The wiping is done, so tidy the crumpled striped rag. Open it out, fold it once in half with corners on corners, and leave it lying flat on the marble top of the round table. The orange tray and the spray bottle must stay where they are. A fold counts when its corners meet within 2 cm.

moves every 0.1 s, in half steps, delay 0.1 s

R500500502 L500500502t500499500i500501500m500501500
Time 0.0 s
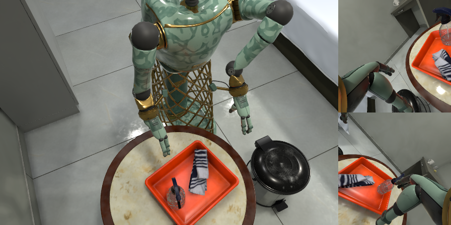C557 R486718358500600500541500409081t513490603i518589604m503590605e481622383 L555721378500600500459500591081t513510603i518411604m503411605e574632414

L495504497499508496500t500491501i500509501m500509500
L487512491498522492500t500489501i500513501m500512500
L481520484498530490500t500485501i500514501m500512500
L478524479497532488500t500488500i500512500m500512500
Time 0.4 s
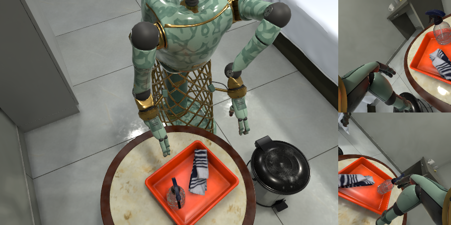C557 R486718358500600500541500409081t513490603i518589604m503590605e481622383 L553723376504600499469502595068t513502604i518421605m504420605e573634413

L475526475497534488500t500488500i500511500m500512500
L472530472495534489500t500488500i500510500m500512500
L470532471496532491500t500488500i500512500m500512500e485540481
L470530471498532490500t500489500i500511500m500512500e494544483
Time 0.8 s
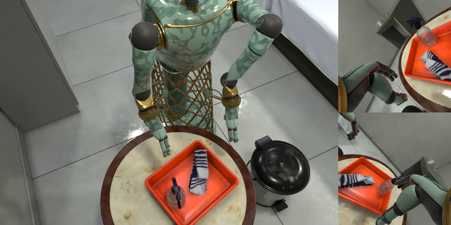C557 R485718358500600500541500409081t513490603i518589604m503590605e481622383 L547730370513599495495506600041t513487605i518435606m504434605e568639409

L470530471497532488500t500491500i500506500m500505500e498548484
L472530470495532489500t500497500i500504500m500505500e498548486
L472532470496532491500t500501500m500501500e495546489
L470532473496534491500t500495498i500506498m500504499e496550491
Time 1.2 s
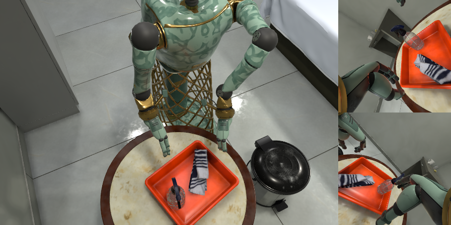C557 R486718358500600500541500409081t513490603i518589604m503590605e481621383 L540737362519598489520507598023t513478605i518443606m504442605e566649405

L470532473497534488500t500499500i500501500m500501500e492546494
L472532470497532488500t500494499i500503499m500502499e486546495
Re500502498 L472532472496532491500t501492498i500504499m500502499e489550497
L475536475496532491500t500501500i500498500m500500501e490552501
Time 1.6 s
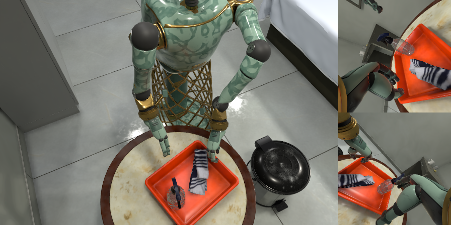C557 R485718358500600500541500409081t513490603i518589604m503590605e481622383 L534744355524595482545506589017t513475604i518447605m504444605e564659404

L479540481498532490500m500499501e488554503
L484542487497532488500i500496501e491556506
L492542494495532489500e499552511
L498540500496532491500e501550510
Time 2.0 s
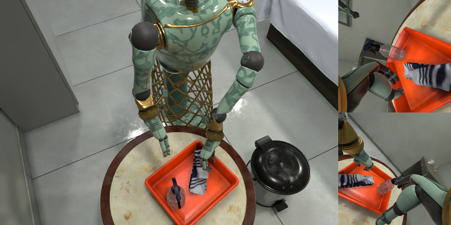C557 R485718358500600500541500409081t513490603i518589604m503590605e481621383 L530753350527593473566503575020t513477604i518445605m504444606e561671404

L501536504498526492500e499542511
L501530504499514496500
L501526504498506499500
L501522504
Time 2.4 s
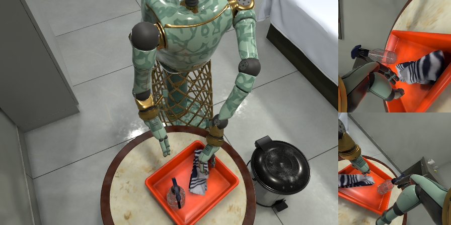C557 R486718358500600500541500409081t513490603i518589604m503590605e481621383 L529761350526591467577500563020t513477604i518445605m504444606e561680406

L501514504500500500500
hold
hold
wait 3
L501496506
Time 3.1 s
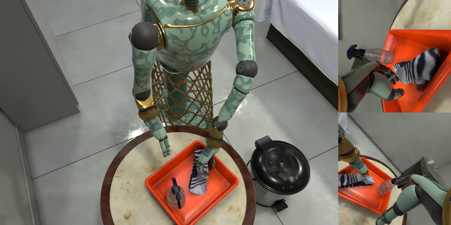C557 R486718358500600500541500409081t513490603i518589604m503590605e481621383 L529764350526591467578500563020t513477604i518445605m504444606e560684408

hold
L503498503
hold
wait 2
Le505510505
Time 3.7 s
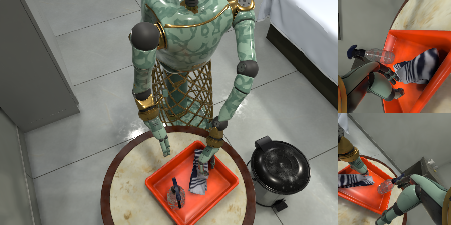C557 R486718358500600500541500409081t513490603i518589604m503590605e481621383 L529763350526591467578500563020t513477604i518445605m504444606e560683407

Le512518507
Le513520509
Le513522511
Le511524512
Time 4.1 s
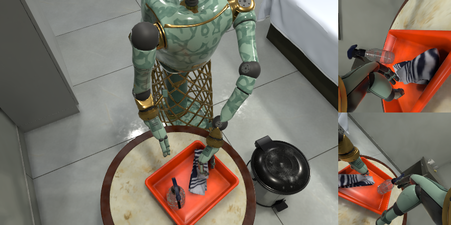C557 R486718358500600500541500409081t513490603i518589604m503590605e481621383 L530763350527591467578500563020t513477604i518445605m504444606e564687409

Le510524514
L501508504
L501520504
L499524504
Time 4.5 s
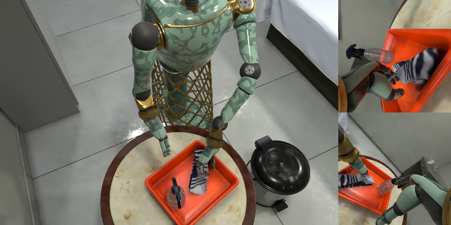C557 R486718358500600500541500409081t513490603i518589604m503590605e481621383 L530765350527591467578500563020t513477604i518445605m504444606e565691412

L501524504
L500526506502500500500
L495518503
L495504497498500500500
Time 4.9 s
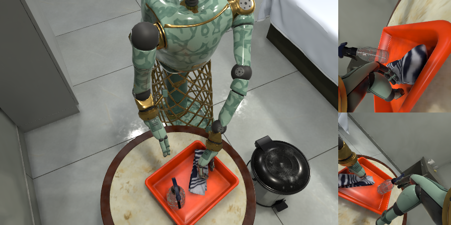C557 R486718358500600500541500409081t513490603i518589604m503590605e481621383 L529771350527591468578499563020t513477604i518445605m504444606e558694413

L498498500
hold
Lm500501500
L501498506t500496500i500504500m500506499
hold
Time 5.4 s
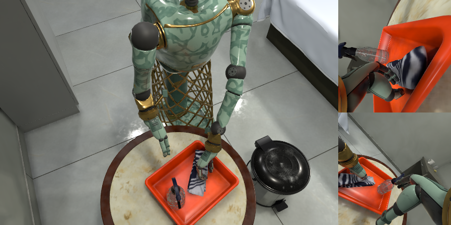C557 R486718358500600500541500409081t513490603i518589604m503590605e481622383 L529771349526591467578500563020t513477604i518445605m504444606e553695414

Lt500496500i500504500m500505500
Lt500497500i500504500m500504500
Lt500497500i500504500m500504500
Lt500497500i500504500m500505500
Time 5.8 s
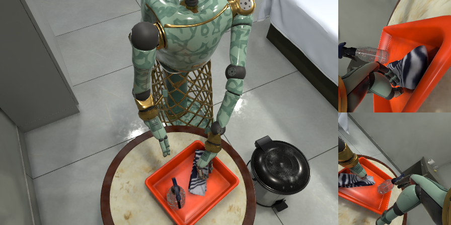C557 R485718358500600500541500409081t513490603i518589604m503590605e481622383 L528771349526591467578500563010t513473604i517450605m504450605e553695414

Lt500496500i500505500m500505500
Li500505500m500505500
Lt500496500i500505500m500505500
Lt500496500i500505499m500505500
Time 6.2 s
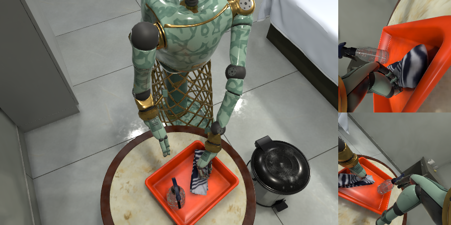C557 R485718358500600500541500409081t513490603i518589604m503590605e481622383 L528771349526591467578500563002t513469604i517455605m504456605e553695414

Lt500496500i500505499m500505500
Lt500495500i500505499
Lt500494500
Lt500493500
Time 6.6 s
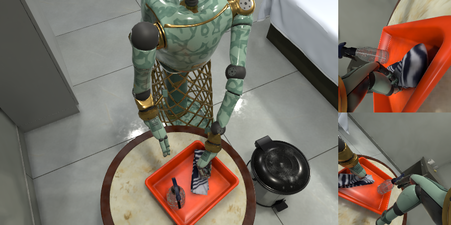C557 R485718358500600500541500409081t513490603i518589604m503590605e481622383 L528771349526591467578500563000t513468605i518458606m503461606e553695414

Lt500492499i500501500
Lt501493498i500503499m500502499
Lt501488496i499507497m500504498
Lt502484494i499510496m501505497
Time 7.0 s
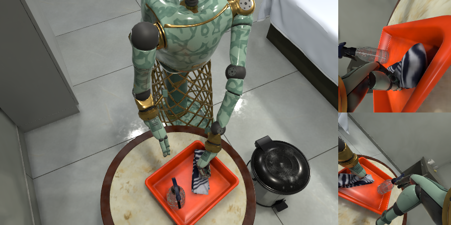C557 R486718358500600500541500409081t513490603i518589604m503590605e481622383 L529771349526591467578500563000t512465606i518459605m503461606e553695414

Lm501505497
Lt502485495
hold
Li497507497
hold
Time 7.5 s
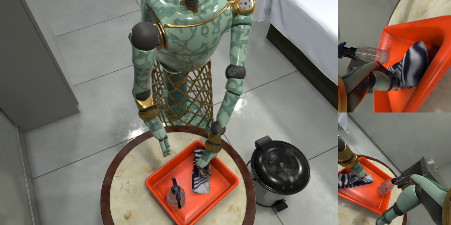C557 R485718358500600500541500409081t513490603i518589604m503590605e481622383 L528771349526591467578500563000t512463605i520461604m504461606e553695414

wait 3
R501498504
hold
hold
R502500501t500501500i500499500m500499500 L502496508
R505500503500502492500t500509501i500491501m500491500 L502474508
R509498504502506485500t500511501i500487501m500488500 L501446504
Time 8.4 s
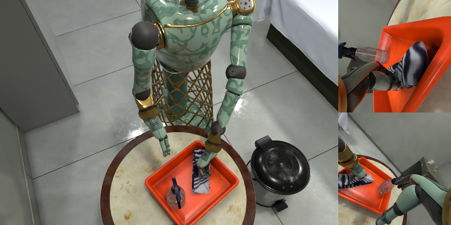C557 R486718358500600500541500409081t513490603i518589604m503589605e481621383 L529771349526591468578500563000t512464605i519461605m504461606e554695414

R513498501504506483500t500515501i500486501m500488500 L501422504e568452476
R515498500503506481500t500512500i500488500m500488500 L502406508e563442480
R515496502503508479500t500512500i500490500m500488500 L504398509498502500500e553428480
R517496502503508479500t500503500i500498500m500498500 L509400510498504500500t501499499i499498500m500497499
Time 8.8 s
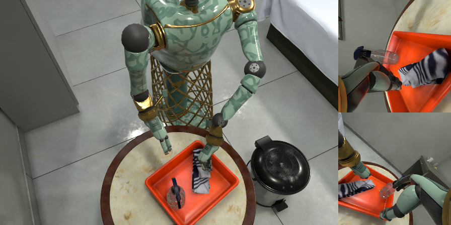C557 R489718358513599502537497407057t513504605i518573606m503576605e474622381 L529755349527591467578500563000t512464605i519460605m504461606e569685409

R521498501503506479500t500501500i500499500m500499500 L514402513496508499500
R523498500503506481500t500501500i500499500m500499500 L517402516493512498500t501499499
R523496500503508481500t500506500i500495500m500496500 L517402516492512500500e542428510
R525496500503508479500t500500499i500499500m500499500 L519402516492512500500t501496499i499500500e537428517
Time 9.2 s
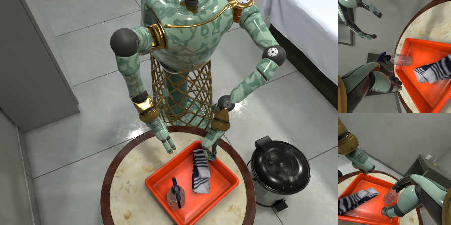C557 R493717358529596504531494405048t513509605i518569606m503571605e468624380 L531732351525589461581503558000t511466605i518460605m504458605e580666408

R525498500503508479500t500502500i500499500m500499500 L519402516493514498500t502495499i499500500m500501500e530424521
R525498500503506481500m500498500 L517404516491514498500t501495498i500499500e521418526
R523498500503506481500 L517404516492514500500t501496499e508402533
R523498500503508479500 L519402516492514500500t501497499e490388542
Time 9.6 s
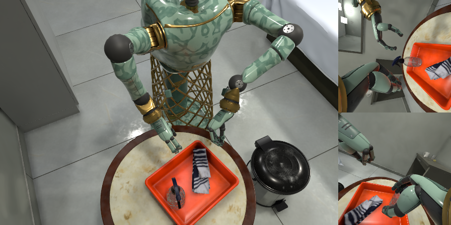C557 R499716357544590504524493403044t513512604i518567606m503569605e463627378 L535709354521585453587506550000t511466605i517459605m504458605e588649413

R521498501503508479500 L518402514492512500500t501496499i501499500e472384553
R519498501503508479500 L520402513494512500500
R519498501503506479500 L520402515492514500500t501496499
R519498501503506481500 L522402515490512501500t501497499
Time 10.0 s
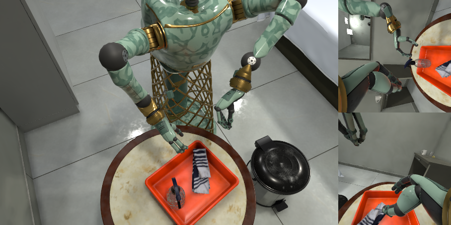C557 R505716357558581503517492402042t513512605i518567606m503567605e459632376 L539687357516582445591509540000t511466605i518460605m504458605e583624425

R517498502503508481500 L530404519491512498500i500498501
R515498502503508479500 L537406522491512498500
R515500502503506479500 L542412526489512499500
R515500500503506481500 L544420528490512501500t501496499i500500499
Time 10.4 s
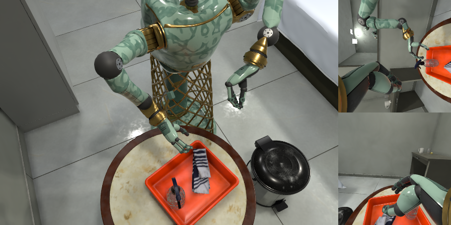C557 R509715357571571502510492401042t513512605i518567606m503567605e455638374 L545665360511578438595511530000t511466605i518459605m504458605e571609441

R513500501503508481500 L544432526492514500500
R511500501503508479500 L537446524491514498500
R511500501503508479500 L529460517491512498500
R509502502503506481500 L519470512491512498500t501497499
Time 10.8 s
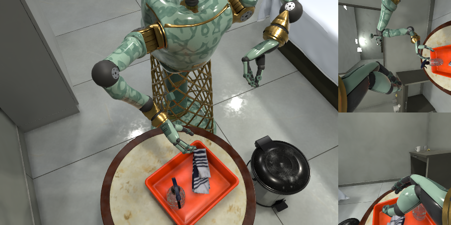C557 R512715356581558499503494400042t513512605i518567606m503567605e451645373 L553650366504573432597512519000t511466605i518460605m504458605e574607451

R505502503503504487500 L512484507494508500500
L505496505496504501500i500498500
R500498502500500498500
Lt501496499
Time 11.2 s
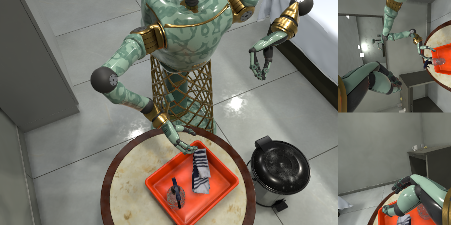C557 R513715356587550497499496400042t513512605i518567606m503567605e450650372 L556646367500570428599512512000t511466605i518460605m504459605e577608453

Li501499500
hold
hold
Lt501497499i500498501
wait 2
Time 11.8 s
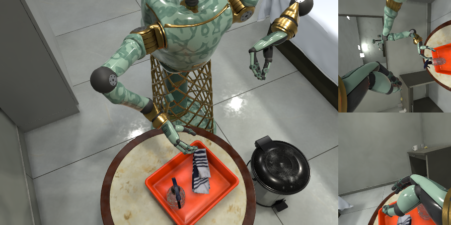C557 R513715356587550498500496400042t513512605i518567606m503567605e450650372 L556646367500569428599513512000t511466605i519460605m504459605e577608453

Lt500497499
Lt500496499i500501500
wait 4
Li499502499
hold
Lt500496499
Li500502499
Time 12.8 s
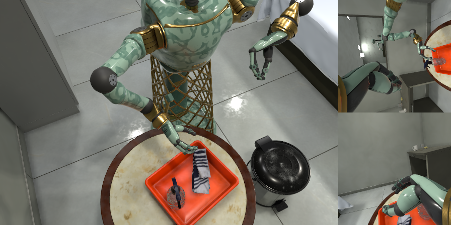C557 R513715356587550498500496400042t513512605i518567606m503567605e450650372 L556646367500569428599513512000t511465605i518458605m504458605e577608453

Lt500495498
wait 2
Lm500502499
L500514502502496500500t500497499i500501499m500500499
L498544500505490503500t500505500i500494501m500493500
L496570499507488504500t500515501i501485501m500483502
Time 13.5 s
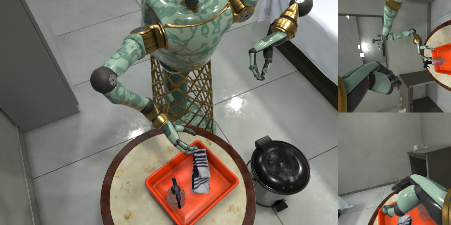C557 R513715356587550498500496400042t513512605i518567606m503567605e450650372 L556647367501570429598512513000t511464604i519458605m504458605e577608453

L493588498509486504500t500519501i500486501m500481502
L493600498509486504500t500514500i499486500m500488500
L496602499509486504500t501507499
L496600499509486502500
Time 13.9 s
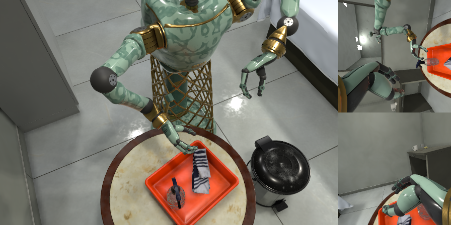C557 R513715356587550498500496400042t513512605i518567606m503567605e450650372 L554666366506574434596514524025t511480605i519444606m504440607e584612447

L494600500509486502500t501501500
L493602498509484504500e564602444
L493602498509484504500e542604446
L491600496509486504500e527604452
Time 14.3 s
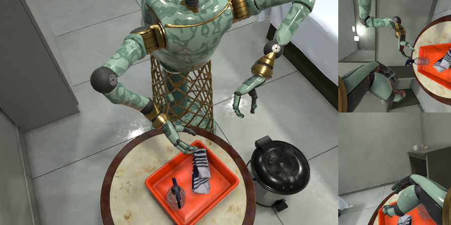C557 R513715356587550498500496400042t513512605i518567606m503567605e450650372 L553692365512580441592514538030t512482605i518439606m504440606e602637433

L488602493509486504500e508600452
L481600488509486504500e492594453
L474598486509486504500
L468596481507486504500
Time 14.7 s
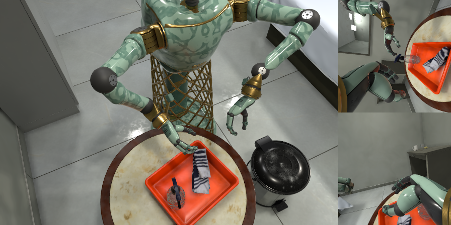C557 R513715356587550498500496400042t513512605i518567606m503567605e449650372 L550712363515584447587514547030t512482605i518439606m504440606e603653426

L461592477507486504500
L456590474509486504500
L454588473509486502500e433572464
L453584471507486502500e429572475
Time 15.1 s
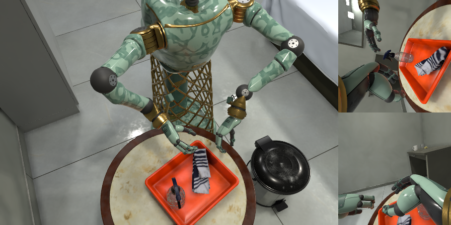C557 R513715356587550497500496400042t513512605i518567606m503567605e449650372 L542733357518587455580513558030t512482605i518439606m504440606e594671416

L454584473507490502500e423568483
L459582477505494503500e421560489
L469578483
L479568491
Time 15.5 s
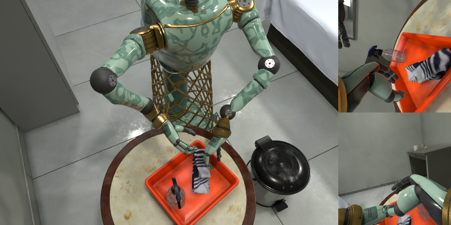C557 R513715356587550497500496400042t513512605i518567606m503567605e450650372 L532754350521590462575510566030t512482605i518439606m504440606e574689413

L488552495
L494534500
L497514503
L499502502
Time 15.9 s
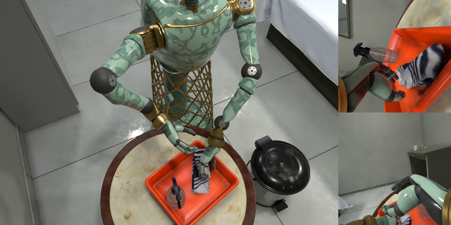C557 R513715356587550498500496400042t513512605i518567606m503567605e450650372 L529765349520590462575511565030t512482605i518439606m504440606e566694414

hold
hold
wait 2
L501496504
hold
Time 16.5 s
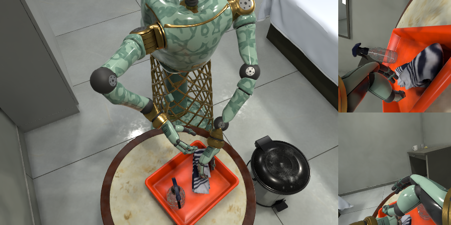C557 R513715356587550498500496400042t513512605i518567606m503567605e450650372 L529765349520590462575511565030t512482605i518439606m504440606e566695414

hold
L501512504
L500524502
L500526502
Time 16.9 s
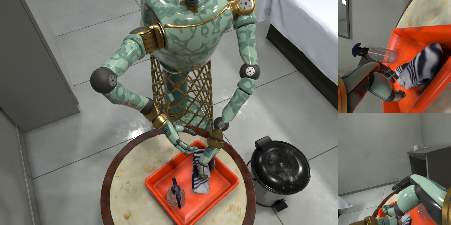C557 R513715356587550498500496400042t513512605i518567606m503567605e450650372 L529766349520590462575511565030t512482605i518439606m504440606e565695415

L501520504
L501514504
L501508504t501498500i500502500m500501500
L497502505t501494499i500505499m500502499
